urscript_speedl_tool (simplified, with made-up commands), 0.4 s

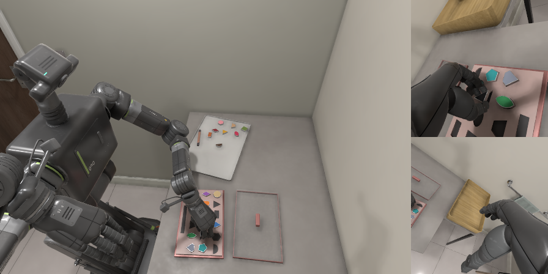R -233 521 247, 0 100 0, 98 0 -19, 96, tips 15 -12 123, 21 106 124, 4 106 125, -13 107 122, -28 104 102. L -52 979 485, 0 100 0, -67 0 74, 15, tips 15 -30 125, 24 -59 126, 6 -61 125, -10 -41 60, -21 -40 55. Base. Camera 1019, -3 70 71, 100 4 0

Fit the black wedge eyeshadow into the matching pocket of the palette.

right: speedl(in_tool([0.000, 0.000, 0.000, 0.00, 0.00, 0.00]), a=5)
right: rq_move(0)
right: set_thumb([0.000, 0.000, 0.000])
right: set_index([0.000, 0.000, 0.000])
right: set_middle([0.000, 0.000, 0.000])
right: set_ring([0.000, 0.000, 0.000])
right: set_little([0.000, 0.000, 0.000])
left: speedl(in_tool([0.002, -0.001, 0.007, 0.01, 0.00, -0.09]), a=5)
left: rq_move(254)
left: set_thumb([0.000, 0.000, 0.000])
left: set_index([0.000, 0.000, 0.000])
left: set_middle([0.000, 0.000, 0.000])
left: set_ring([0.000, 0.000, 0.000])
left: set_little([0.000, 0.000, 0.000])
set_base([0.000, 0.000, 0.000])
